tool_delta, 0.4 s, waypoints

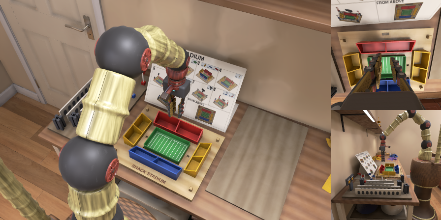R 32 921 770, 0 100 0, 87 0 -49, 22. Base. Camera 1085, -1 76 65, 100 1 0

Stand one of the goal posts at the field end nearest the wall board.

R502497497500500496500 B500500500
